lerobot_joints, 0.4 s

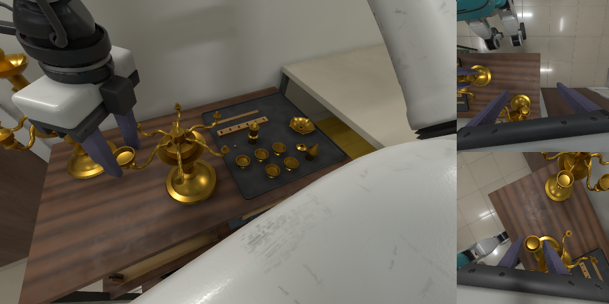R joints 122 17 -101 103 -66 74 35, 403 15 214, 11 14 -98, 73 -68 -1, 53. L joints 143 40 -123 87 -52 98 -142, 450 260 323, 0 0 -100, 0 100 0, 128. Torso joints 273. Base. Head -32 52. Camera 134 -40 475, 53 -33 -78, -53 -85 0
{"right_j1.pos": 121.9, "right_j2.pos": 17.1, "right_j3.pos": -100.9, "right_j4.pos": 102.6, "right_j5.pos": -65.7, "right_j6.pos": 74.3, "right_j7.pos": 34.7, "right_grip.pos": 41, "left_j1.pos": 143.3, "left_j2.pos": 40.3, "left_j3.pos": -123.2, "left_j4.pos": 87.3, "left_j5.pos": -52.3, "left_j6.pos": 97.8, "left_j7.pos": -142.1, "left_grip.pos": 100, "t1.pos": 272.9, "forward.pos": 0.0, "left.pos": 0.0, "turn_left.pos": 0.0, "pan.pos": -32.0, "tilt.pos": 51.6}

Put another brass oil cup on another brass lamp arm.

{"right_j1.pos": 122.5, "right_j2.pos": 17.2, "right_j3.pos": -100.2, "right_j4.pos": 102.1, "right_j5.pos": -64.9, "right_j6.pos": 75.3, "right_j7.pos": 34.5, "right_grip.pos": 41, "left_j1.pos": 143.3, "left_j2.pos": 40.3, "left_j3.pos": -123.2, "left_j4.pos": 87.5, "left_j5.pos": -52.3, "left_j6.pos": 97.7, "left_j7.pos": -142.0, "left_grip.pos": 100, "t1.pos": 274.0, "forward.pos": 0.0, "left.pos": 0.0, "turn_left.pos": 0.0, "pan.pos": -31.9, "tilt.pos": 51.6}
